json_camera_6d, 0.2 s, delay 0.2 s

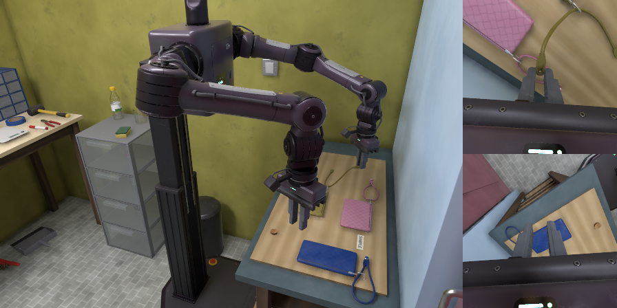R 163 164 794, 4 88 47, -63 -34 70, 20. L 494 39 1244, 5 89 46, -22 -44 87, 12. Base. Camera 1650, -4 -88 -47
{"right": {"position": [0.163, 0.164, 0.794], "rotation": [-0.776, 0.325, -0.541, -0.629, -0.338, 0.700], "gripper": 0.020}, "left": {"position": [0.494, 0.039, 1.244], "rotation": [-0.975, 0.144, -0.169, -0.216, -0.440, 0.872], "gripper": 0.012}, "base": [0.000, 0.000, 0.000]}

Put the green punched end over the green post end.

{"right": {"position": [0.162, 0.164, 0.794], "rotation": [-0.776, 0.325, -0.541, -0.630, -0.338, 0.699], "gripper": 0.020}, "left": {"position": [0.491, 0.015, 1.281], "rotation": [-0.684, 0.366, -0.631, -0.728, -0.289, 0.621], "gripper": 0.000}, "base": [0.000, 0.000, 0.000]}
